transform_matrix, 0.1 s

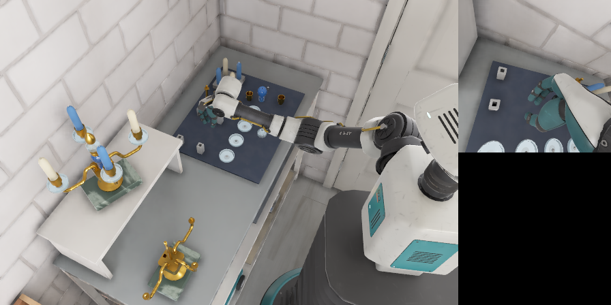R 544 -500 109, -6 18 -98, 76 -63 -16, 22, tips 15 29 124, 24 65 125, 6 65 126, -10 40 66, -21 39 60. Base. Camera 337 442 1272, 8 -57 -82, -99 -13 -1
matrix: 0.652 0.756 -0.059 0.544 0.752 -0.634 0.180 -0.500 0.099 -0.162 -0.982 0.109; gripper: 0.022; thumb: 0.015 0.029 0.124; index: 0.024 0.065 0.125; middle: 0.006 0.065 0.126; ring: -0.010 0.040 0.066; little: -0.021 0.039 0.060
base: 0.000 0.000 0.000

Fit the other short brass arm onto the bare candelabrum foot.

matrix: 0.652 0.756 -0.059 0.544 0.752 -0.635 0.180 -0.500 0.099 -0.162 -0.982 0.108; thumb: 0.015 0.028 0.124; middle: 0.006 0.066 0.125; little: -0.021 0.039 0.059
base: 0.001 -0.036 0.027
